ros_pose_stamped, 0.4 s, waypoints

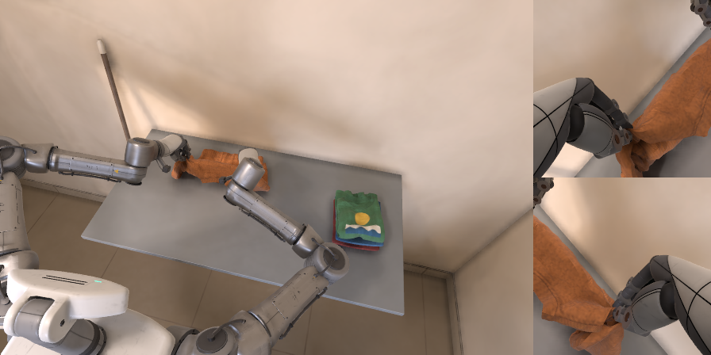R 719 -129 188, 25 0 -97, 92 32 23, 0, tips 19 52 131, 23 64 136, 6 59 135, -11 54 131. L 719 119 189, 24 0 -97, -92 32 -23, 0, tips 19 -51 132, 25 -64 137, 6 -59 136, -11 -54 132. Base. Camera 2 -356 1104, 60 13 -79, 23 -97 1
right_pose: {position: {x: 0.7191, y: -0.1288, z: 0.1884}, orientation: {x: 0.580, y: 0.805, z: 0.073, w: 0.101}}
right_gripper: {position: 0.0000}
right_thumb: {thumb_x: 0.0190, thumb_y: 0.0519, thumb_z: 0.1313}
right_index: {index_x: 0.0225, index_y: 0.0636, index_z: 0.1362}
right_middle: {middle_x: 0.0061, middle_y: 0.0592, middle_z: 0.1348}
right_ring: {ring_x: -0.0112, ring_y: 0.0540, ring_z: 0.1314}
left_pose: {position: {x: 0.7188, y: 0.1194, z: 0.1893}, orientation: {x: -0.581, y: 0.805, z: -0.071, w: 0.099}}
left_gripper: {position: 0.0000}
left_thumb: {thumb_x: 0.0188, thumb_y: -0.0511, thumb_z: 0.1319}
left_index: {index_x: 0.0246, index_y: -0.0643, index_z: 0.1370}
left_middle: {middle_x: 0.0058, middle_y: -0.0589, middle_z: 0.1356}
left_ring: {ring_x: -0.0110, ring_y: -0.0537, ring_z: 0.1316}
base: {forward: 0.0000, left: 0.0000, turn_left: 0.000}

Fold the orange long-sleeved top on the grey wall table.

right_pose: {position: {x: 0.6779, y: -0.1281, z: 0.1584}, orientation: {x: 0.581, y: 0.805, z: 0.069, w: 0.097}}
right_thumb: {thumb_x: 0.0214, thumb_y: 0.0765, thumb_z: 0.1169}
right_index: {index_x: 0.0214, index_y: 0.0408, index_z: 0.1264}
right_middle: {middle_x: 0.0058, middle_y: 0.0491, middle_z: 0.1298}
right_ring: {ring_x: -0.0113, ring_y: 0.0550, ring_z: 0.1314}
left_pose: {position: {x: 0.6776, y: 0.1201, z: 0.1593}, orientation: {x: -0.582, y: 0.805, z: -0.068, w: 0.095}}
left_thumb: {thumb_x: 0.0217, thumb_y: -0.0782, thumb_z: 0.1167}
left_index: {index_x: 0.0210, index_y: -0.0380, index_z: 0.1250}
left_middle: {middle_x: 0.0058, middle_y: -0.0496, middle_z: 0.1299}
base: {forward: -0.0001, left: 0.0000, turn_left: 0.000}
